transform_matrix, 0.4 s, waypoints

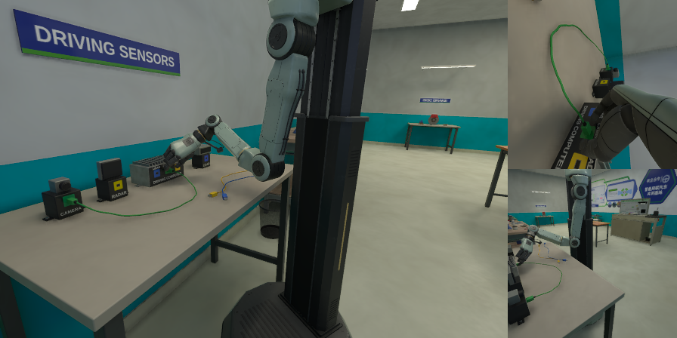R 340 -437 70, 34 -57 -74, 86 50 1, 27, tips 20 24 148, 20 88 150, 8 52 90, -13 48 79. Base. Camera 601 628 351, -52 -81 -26, -85 53 3
matrix: -0.369 0.864 0.343 0.340 0.647 0.504 -0.572 -0.437 -0.667 0.010 -0.745 0.070; gripper: 0.027; thumb: 0.020 0.024 0.148; index: 0.020 0.088 0.150; middle: 0.008 0.052 0.090; ring: -0.013 0.048 0.079
base: 0.000 0.000 0.000

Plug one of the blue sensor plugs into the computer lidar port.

matrix: -0.370 0.864 0.343 0.322 0.648 0.504 -0.571 -0.408 -0.666 0.011 -0.746 0.111; thumb: 0.019 0.025 0.148; index: 0.020 0.089 0.150; ring: -0.013 0.048 0.080
base: 0.000 0.000 -0.001
